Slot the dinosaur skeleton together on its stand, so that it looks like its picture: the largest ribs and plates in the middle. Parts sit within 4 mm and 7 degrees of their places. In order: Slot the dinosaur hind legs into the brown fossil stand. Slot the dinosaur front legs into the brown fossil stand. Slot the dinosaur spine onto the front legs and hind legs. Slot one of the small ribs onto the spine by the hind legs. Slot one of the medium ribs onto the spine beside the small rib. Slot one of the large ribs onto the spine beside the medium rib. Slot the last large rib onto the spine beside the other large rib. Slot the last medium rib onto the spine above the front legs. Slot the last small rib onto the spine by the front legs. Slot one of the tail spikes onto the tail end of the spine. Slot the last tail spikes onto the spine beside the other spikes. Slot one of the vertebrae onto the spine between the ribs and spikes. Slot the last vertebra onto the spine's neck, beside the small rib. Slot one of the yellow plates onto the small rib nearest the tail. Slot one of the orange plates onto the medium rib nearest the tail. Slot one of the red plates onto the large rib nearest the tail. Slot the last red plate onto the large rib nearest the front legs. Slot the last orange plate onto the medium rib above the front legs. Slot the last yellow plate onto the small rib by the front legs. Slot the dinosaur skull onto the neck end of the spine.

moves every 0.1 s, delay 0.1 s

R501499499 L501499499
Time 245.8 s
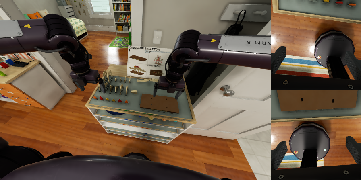C549 R543603325500600500599500488110e600520280 L444595329500600500599500488110e393514276 E507549

R501497499 L501497498
R500492498e499493501 L501491498e502492502
R500484498e499485502 L500484499e502484502
R501478499e499480501 L500478499e502479502
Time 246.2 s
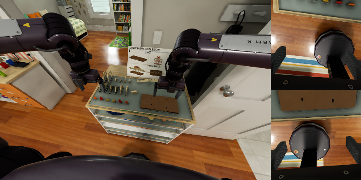C550 R543602325500600500599500488110e600519279 L445594329500600500599500488110e393513276 E507549

R501475499e499479501 L500475498e502478501
R501476498e499479501 L501475498e502478502
R500479498e499479501 L501478499e502478503
R501479499e498480502 L501479499e502478503
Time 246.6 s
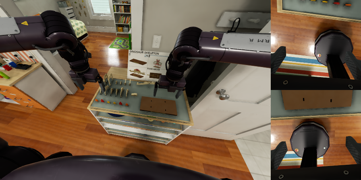C549 R543601325500600500599500487110e600519279 L445593329500600500599500488110e393513276 E507549

R501478499e498480502 L500478499e502478502
R500479499e499480501 L500479499e502479502
R500480498e499480501 L501480498e502480502
R501481498e499481502 L501480498e502480503
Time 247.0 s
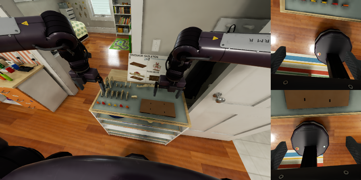C549 R543601325500600500599500487110e600520279 L444593329500600500599500488110e393514276 E507549

R501484499e499482503 L501483498e502480503
R501489499e499487503 L500489499e502484503
Re499495502 L500496499
hold
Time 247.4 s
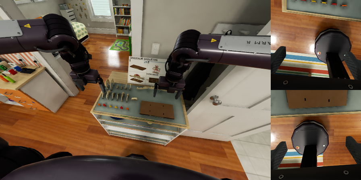C549 R543603325500600500599500488110e600520280 L444595329500600500599500488110e393514276 E507549

hold
hold
hold
B501501501
B504506506
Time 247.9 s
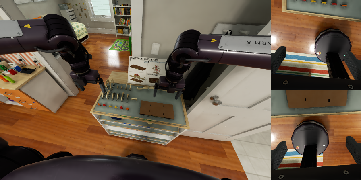C549 R543603325500600500599500487110e600520280 L444595329500600500599500488110e393513276 E507549

B510515513
B516524521
B521532528
B525539535
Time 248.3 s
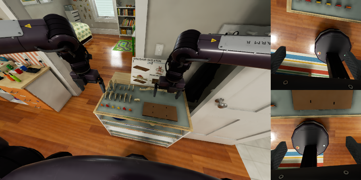C549 R542603326500600500599500487110e595520284 L444594330499600500599501487110e388514278 E507549

B529545540
B531550544
B533554547
B535556549
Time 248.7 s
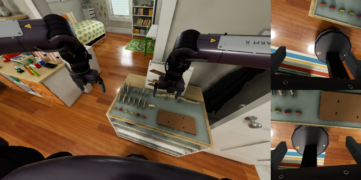C550 R543603325500600500599500488110e596520283 L444595329500600500599500488110e388513276 E507549

B535556549
B535556549
B533554547
B531550544
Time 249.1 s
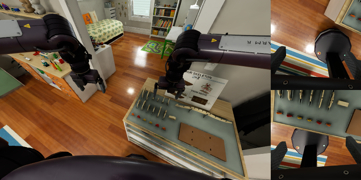C550 R543603325500600500599500487110e597519283 L444595328500600500599500488110e389513276 E507549

B528545540
B525539535
B521531528
B516523521
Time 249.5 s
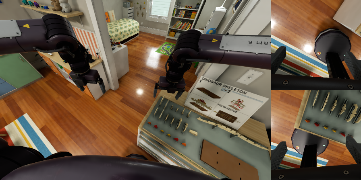C550 R544603324501600500599499487110e600519280 L445595328500600500599500488110e392513275 E507549

B510515514
B505507507
hold
hold
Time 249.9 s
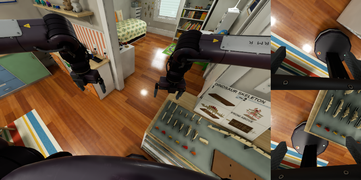C550 R544603324500600500599500487110e602519278 L445595328500600500599500488110e394513275 E507549

hold
hold
hold
L499500500 E495500
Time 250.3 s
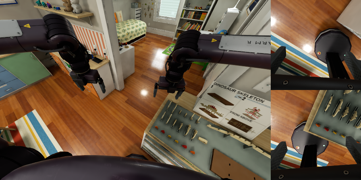C549 R543603325500600500599500487110e600520280 L444594329500600500599500488110e392513277 E507549

E475499
R502499497 E443499
E410498
E385497
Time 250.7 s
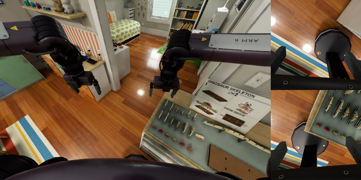C549 R529603330500600500600500502110e592520293 L431595319500600500600500502110e387513260 E499549

E374497
E380497
E403498
E438499
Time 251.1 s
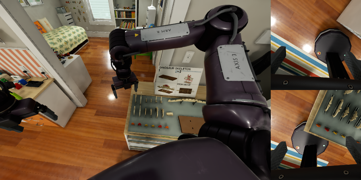C549 R475603330500600500586500552110e548520330 L396595272500600500586500552110e387514199 E469548

hold
hold
hold
hold
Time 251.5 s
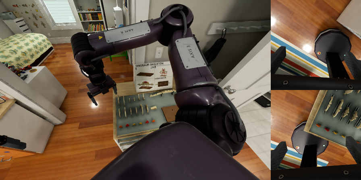C548 R460603325500600500577500564110e532520336 L390595255500600500577500564110e393514182 E460548

hold
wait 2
R500500501
R497503506499502501500
R492508514498504503500e497513505
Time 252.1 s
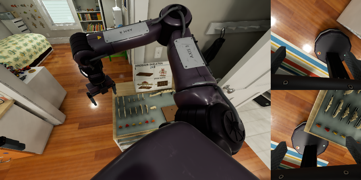C548 R459604326500600499577501563110e532521336 L390595255500600500576500564110e394514181 E460548

R488513524498506504500e496520508
R487519534498509504500e495525509
R489526543498511504500e496529509
R495534549499513503500e497534509
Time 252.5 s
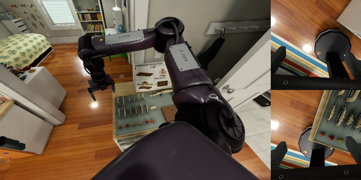C548 R453612340494600496585507553110e531531340 L390595255500600500576500564110e394514181 E460548

R505540553500514502500e498536508
R515545555500515500500e499535506
R524547553501515499500e500534504
R532547547502513497500e503533504
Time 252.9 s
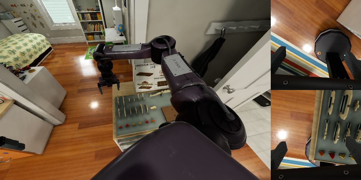C548 R456629361493600496593508535110e531542342 L390594255500600500576500564110e394514181 E460548

R535542539502511496500e502531500
R532534529502509496500
R526525519502507496500
R515512509
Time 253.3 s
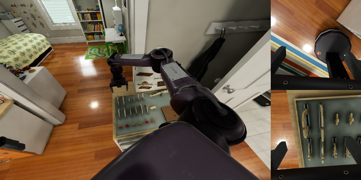C548 R470647377499600499598501520110e532555342 L390595254500600500576500564110e394514180 E460548

R506504502
hold
hold
hold
hold
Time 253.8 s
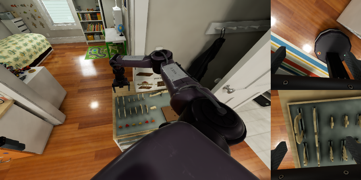C548 R472649379500600500598500519110e533556343 L390595255500600500576500564110e394514181 E460548

R501499499500501500500
R502498498
R502498497
hold
hold
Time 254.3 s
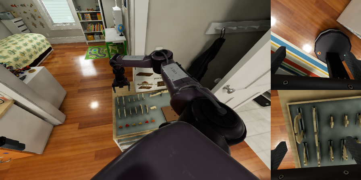C548 R473649378500600500598500518110e534556343 L390595255500600500576500564110e394514181 E460548

R501500499500500500460
R501503499500500500460
R501507499500500500460
R501509499
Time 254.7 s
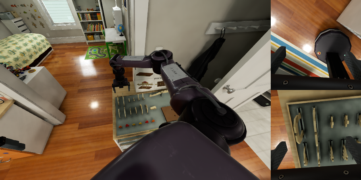C548 R473650378500600500598500518101e533557343 L390595255500600500576500564110e394514181 E460548

R501509498500500500460
R501509498500499500460
R501509499501499500460
R501509499501500500460
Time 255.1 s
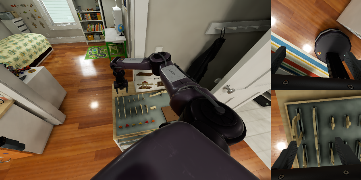C548 R473655378500600500598500519055e532559342 L390595255500600500576500564110e394514181 E460548

R501509499500500501464
R501509499
R501509499
R501509498
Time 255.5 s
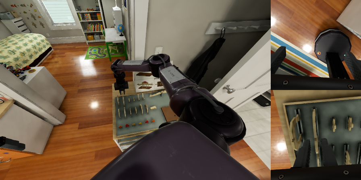C548 R472659378500600500598500519019e532561342 L390595255500600500576500564110e394514181 E460548

R501509499
R501511499
R501513499
R501514499
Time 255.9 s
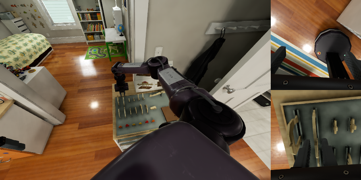C548 R473664378500600500598500519019e530564341 L390595255500600500576500564110e394514181 E460548

R501513499
R501508498
hold
hold
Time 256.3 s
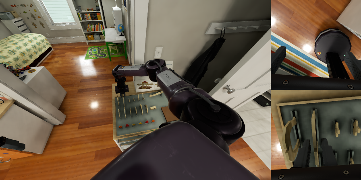C548 R473668378500600500598500519019e529566341 L390595255500600500576500564110e394514181 E460548

R501498499500500500480
hold
hold
hold
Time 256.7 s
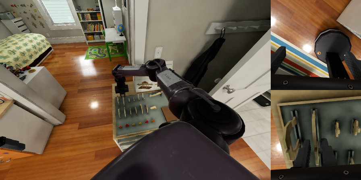C548 R473668378500600500598500519019e529566341 L390595255500600500576500564110e394514181 E460548

hold
hold
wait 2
R501498499
R501490499
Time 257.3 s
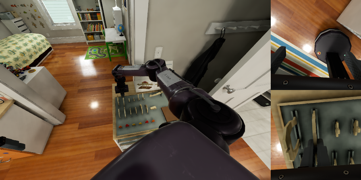C548 R472668378500600500598500519004e529566341 L390595255500600500576500564110e394514181 E460548

R502480499
R506469498
R513462496500500501500
R526462494
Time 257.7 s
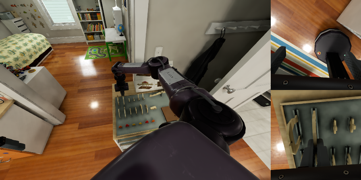C548 R474658378499600500598501519004e536560343 L390595254500600500576500564110e394514181 E460548

R539467493499501501500e542482502
R547476491499500502500
R550486490499500502500
R552493490
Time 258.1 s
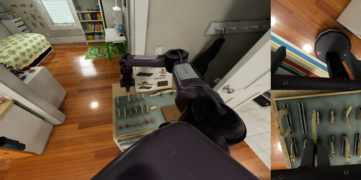C548 R491646375497600500598503519004e559555342 L390595255500600500576500564110e393514181 E460548

R552497490499500501500
R552500490
R553502490499500501500
R553503490
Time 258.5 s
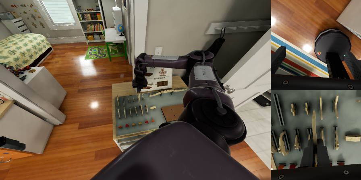C548 R514645371495600499598505518004e580554333 L390595255500600500576500564110e393514181 E460548

R553503489500500501500
R552503490500500501500
R552503490500500501500
R552503490500500501500
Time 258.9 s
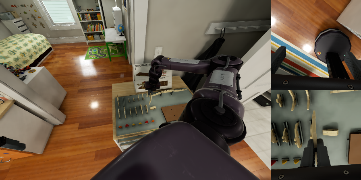C548 R537647368493600499598507518004e596553321 L390595255500600500576500564110e393514181 E460548

R551502490499500501500e525499470
R552502490499500501500e523501469 Le500502502
R552503489500500501500
R552503489
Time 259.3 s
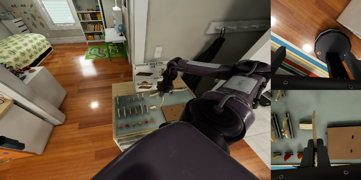C548 R560647364491600498598509518004e607552306 L390594255500600500577500564110e393514181 E460548

R553503489500500501500
R552502490
R551502490e507498481
R552503490500500501500e507500482
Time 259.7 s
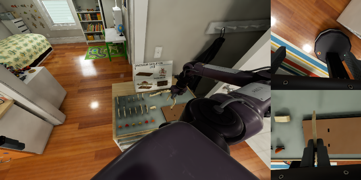C548 R580649360490599498598510519004e611550298 L390594255500600500576500564110e393514181 E460548

R552503490
R552504490500501501500
R551507490
R544515491500500501500
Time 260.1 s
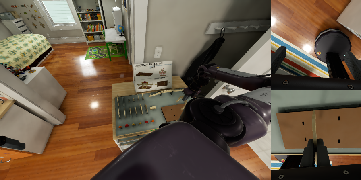C548 R603651357488599498598512518004e613550291 L390595255500600500576500564110e392514182 E460548

R535522493
R521523495500500500500
R508519497
R501510498
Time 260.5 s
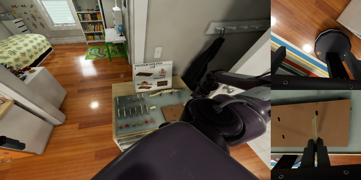C548 R618660354486599497597514518004e612551294 L389595255500600500576500564110e392514182 E460548

hold
hold
hold
hold
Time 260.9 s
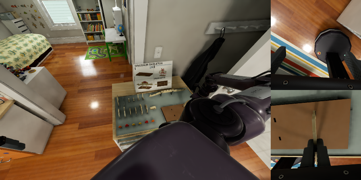C548 R619663354487599497597513518004e612551295 L389595255500600500576500564110e392514182 E460548

hold
R499500500
hold
hold
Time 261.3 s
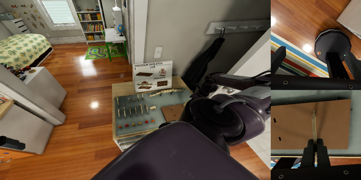C548 R619663354487599497597514518004e612551295 L389595255500600500576500564110e392514182 E460548

hold
R499501498500500501500
R499502498
R500502498
R500501498
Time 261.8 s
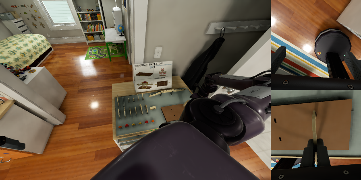C548 R619664354486599497597514518004e612552296 L390595255500600500576500564110e392514182 E460548

R501500499
R502500499
R503500499
R503500499
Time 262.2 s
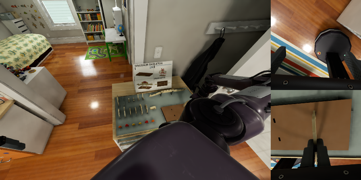C548 R619665354485599497597515518004e612552296 L390595255500600500576500564110e392514182 E460548

hold
R500500499501500497500
R498500499501500496500
R497500498501500495500
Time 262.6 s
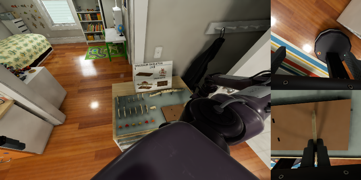C548 R619665354487599497597513518004e612552296 L390595255500600500576500564110e393514182 E460548

R496500498501500494500
R495500498501500494500
R495500497501500494500
R494500497501500495500
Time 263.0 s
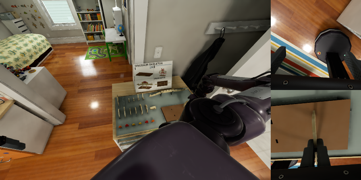C548 R617665354496600499598504518004e612551294 L390595255500600500576500564110e393514182 E460548

R496500498501500497500
hold
hold
R500502499
